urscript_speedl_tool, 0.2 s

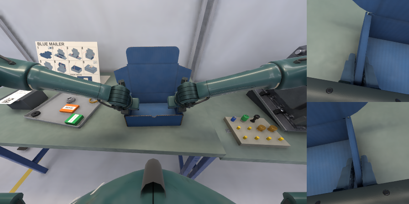R 123 369 391, 5 81 58, 100 -8 2, 14. L -123 378 386, -5 82 58, 100 6 1, 12. Base. Head 0 41. Camera 407, 0 66 75, 100 0 0

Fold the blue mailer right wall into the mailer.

speedl(in_tool([-0.016, 0.001, 0.023, 0.01, -0.01, 0.00]), a=5) # right
rq_move(231) # right
speedl(in_tool([0.000, 0.000, 0.000, 0.00, 0.00, 0.00]), a=5) # left
rq_move(232) # left
set_base([0.000, 0.000, 0.00])
set_head([0.00, 0.00])
